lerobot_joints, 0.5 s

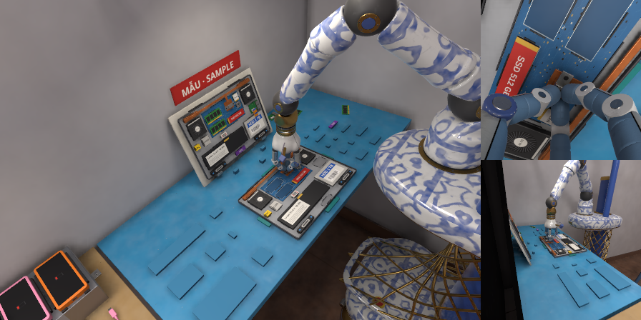R joints -39 45 -19 108 27 30 3, 466 180 38, 0 0 -100, 100 -2 0, 3, tips 0 -9 146, 9 4 147, -8 4 147. Torso joints 579. Base. Camera 4 794 775, 56 -49 -67, -74 -67 -12
{"j1.pos": -38.7, "j2.pos": 45.4, "j3.pos": -18.6, "j4.pos": 108.2, "j5.pos": 26.7, "j6.pos": 30.5, "j7.pos": 3.1, "grip.pos": 2, "thumb_x.pos": 0.0, "thumb_y.pos": -9.2, "thumb_z.pos": 146.1, "index_x.pos": 8.6, "index_y.pos": 4.0, "index_z.pos": 146.6, "middle_x.pos": -8.3, "middle_y.pos": 4.1, "middle_z.pos": 147.0, "t1.pos": 579.1, "forward.pos": 0.0, "left.pos": 0.0, "turn_left.pos": 0.0}

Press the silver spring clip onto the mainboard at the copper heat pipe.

{"j1.pos": -37.9, "j2.pos": 47.8, "j3.pos": -17.6, "j4.pos": 107.4, "j5.pos": 27.2, "j6.pos": 29.1, "j7.pos": 2.7, "grip.pos": 0, "thumb_x.pos": 0.0, "thumb_y.pos": -6.5, "thumb_z.pos": 144.8, "index_x.pos": 2.7, "index_y.pos": 1.6, "index_z.pos": 143.4, "middle_x.pos": -0.9, "middle_y.pos": 1.1, "middle_z.pos": 143.1, "t1.pos": 578.7, "forward.pos": 0.0, "left.pos": 0.1, "turn_left.pos": 0.0}
